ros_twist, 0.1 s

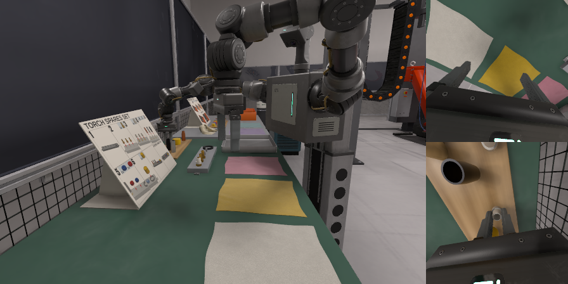R 637 -449 32, 0 1 -100, 95 -32 0, 19. L 504 383 216, 0 0 -100, 0 -100 0, 110. Base. Camera 667 945 349, -21 -95 -23, -97 22 -3

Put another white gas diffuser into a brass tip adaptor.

right_twist: {linear: {x: 0.001, y: -0.001, z: 0.024}, angular: {x: 0.00, y: 0.00, z: 0.00}}
right_gripper: {position: 0.000}
left_twist: {linear: {x: 0.000, y: 0.000, z: 0.000}, angular: {x: 0.00, y: 0.00, z: 0.00}}
left_gripper: {position: 0.110}
cmd_vel: {linear: {x: 0.000, y: 0.000}, angular: {z: 0.00}}
